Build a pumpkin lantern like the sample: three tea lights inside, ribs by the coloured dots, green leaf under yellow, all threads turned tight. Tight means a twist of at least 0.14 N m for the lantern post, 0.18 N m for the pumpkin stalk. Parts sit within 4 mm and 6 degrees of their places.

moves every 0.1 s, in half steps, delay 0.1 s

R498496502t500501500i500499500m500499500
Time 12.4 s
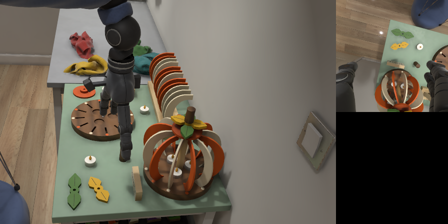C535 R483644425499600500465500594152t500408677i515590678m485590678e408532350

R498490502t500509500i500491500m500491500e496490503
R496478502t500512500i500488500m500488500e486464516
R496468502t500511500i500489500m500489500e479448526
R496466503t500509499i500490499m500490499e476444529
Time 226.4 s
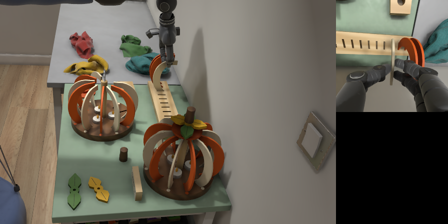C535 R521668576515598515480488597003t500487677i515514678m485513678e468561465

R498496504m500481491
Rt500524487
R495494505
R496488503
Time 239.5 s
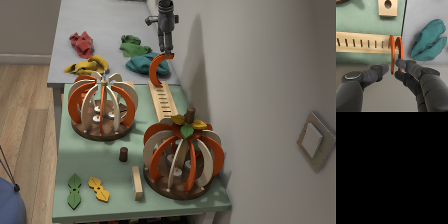C535 R518659586514598515480488597013t500482676i515517678m485517678e467556474

hold
hold
hold
R496498502
R494500503498500498500
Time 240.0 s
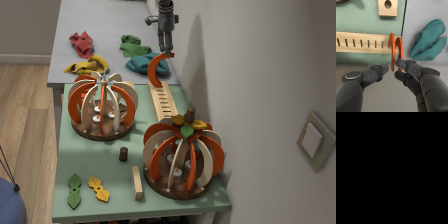C535 R518659586514598515480488597013t500482676i515517678m485517678e467556474

R490504503497502494500
R485506504497502492500
R483508504497502490500e497494506
R484510502495500489500e497494510
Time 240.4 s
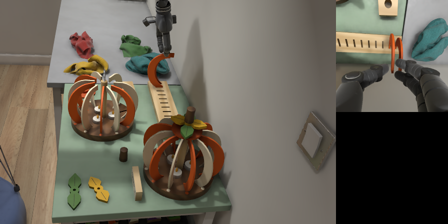C535 R517660587518598513481490598013t500482676i515517678m485517678e466556475

R486510502497500492500
R490514501497502494500
R494518499
R496520498
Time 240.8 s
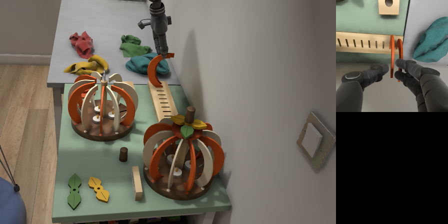C535 R515663587523597511481493598013t500482676i515517678m485517678e466555476

R498516498
R498508498
R498502500
hold
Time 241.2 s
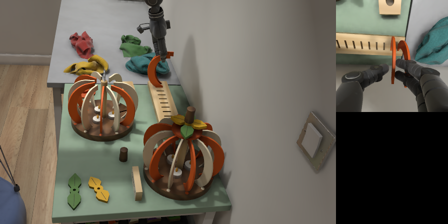C535 R514667586524596510481494598013t500482676i515517678m485517678e466557476

hold
hold
Rt500504501i500494500m500494500
hold
Rt500504501i500494500m500494500
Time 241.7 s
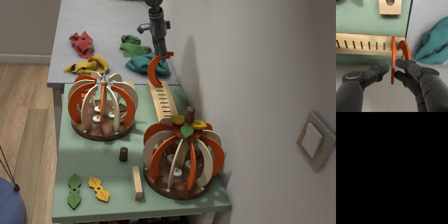C535 R514667586524596510481494598009t500483677i515515679m485515679e466557476

Rt500506500i500494500m500494500
Rt500502499i500498499m500498499
Rt500511495i500492496m500492496
Rt500520489i500485492m500485492
Rt500527485i500480490m500480490
R496496503t500525486
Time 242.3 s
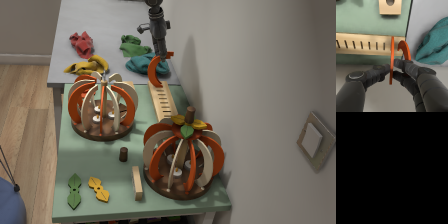C535 R514667586524596510481494598000t500487676i515510678m485510678e466557476

hold
R497498506
hold
R498498504
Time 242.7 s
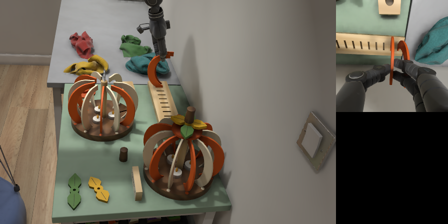C535 R514667586524596510481494598000t500488676i515510678m485510677e466557476

hold
R500496504500500502500
R505496505500500504500
R512494503499500508500
R514486504497500510500
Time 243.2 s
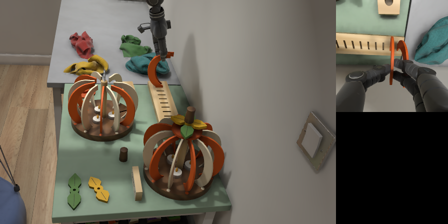C535 R515667587523597510481494598000t500488676i515510678m485510678e466557477

R511474505497498508500e493484525
R505460505499498506500e489458523
R498450500500490504500e489450509
R484452496500474502500
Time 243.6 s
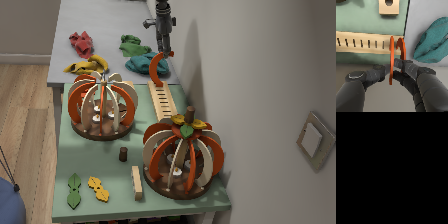C535 R518663587517598509481494598000t500488676i515510678m485510678e465552481

R469464490498452500500
R457476487500430500500
R445488485500414500500
R442494483500402500500
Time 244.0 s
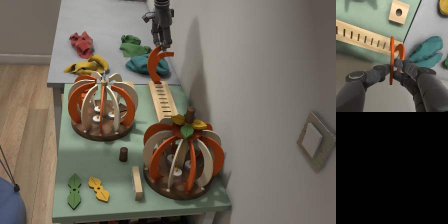C535 R512655586512598513450494586000t500488676i515510678m485510678e464544475

R437498484500396500500
R435500484500394500500
R433500486500392502500
R435500484498392502500
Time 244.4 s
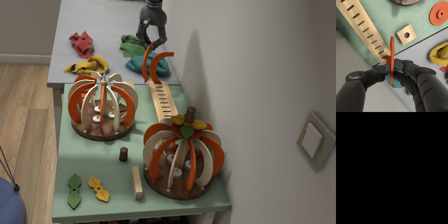C535 R499655582501598518405495530000t500488676i515510678m485510678e463539467

R435500484498396500500e485458522
R435498484500394500500e480450532
R440500481500394502500e477450538
R447502473498396502500e475452543
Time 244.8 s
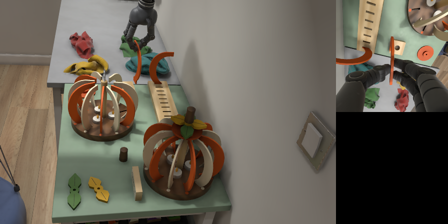C535 R485655578488598513412495453000t500488676i515510678m485510678e460529470

R454500466498396500500e470446545
R459498455500394500500e465440542
R464498449500396500500e461438542
R468498444498394500500e457436543
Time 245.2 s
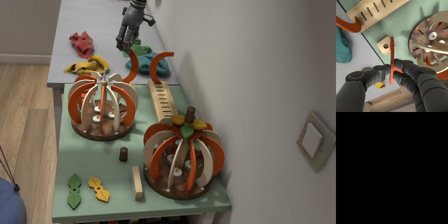C535 R475655571482598500470495405000t500488676i515510678m485510678e453516477

R468500444498394500500e454436545
R468500444498394500500e451436540
R468500444500394500500e450438534
R467498442500394500500
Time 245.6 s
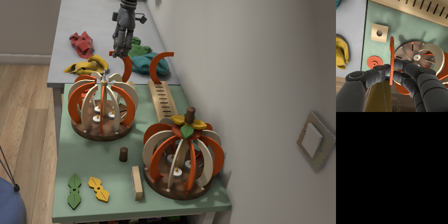C535 R469656558488598487546494411000t500488676i515510678m485510678e443502485

R469500442498398500500
R468504444498398500500
R471510452498410502500e473470503
R476514461500430500500e507500475
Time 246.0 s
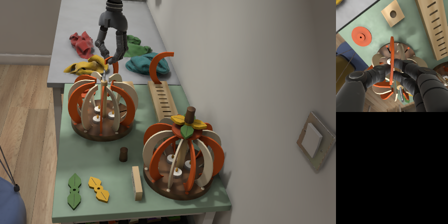C535 R463656545500598482595494468000t500488676i515510678m485510678e432489490

R485520474500450500500e531522461
R492520485500472500500e534530472
R495514495498488500500e524524487
R496504502e513514495
